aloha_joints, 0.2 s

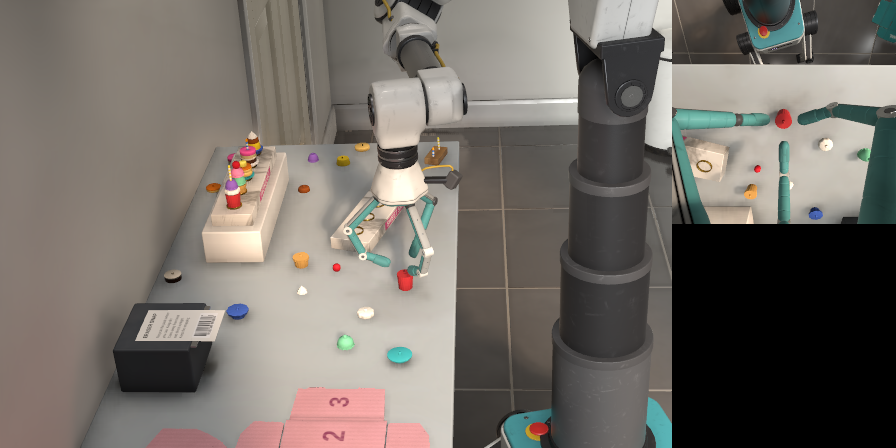R joints 36 32 -89 120 37 -90 43, 322 -28 21, 0 0 -100, 70 71 0, 41, tips 0 -27 167, 23 13 168, -23 13 168. Torso joints 491. Base. Camera 589 1445 964, -10 -87 -49, -99 15 -8
[0.629, 0.554, -1.550, 2.096, 0.637, -1.562, 0.749, 0.23, 0.000, -0.027, 0.167, 0.023, 0.013, 0.168, -0.023, 0.013, 0.168, 0.491, 0.000, 0.000, 0.000]

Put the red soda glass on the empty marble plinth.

[0.613, 0.548, -1.561, 2.052, 0.615, -1.525, 0.736, 0.23, 0.000, -0.027, 0.167, 0.023, 0.013, 0.168, -0.023, 0.013, 0.168, 0.491, 0.000, 0.000, 0.000]
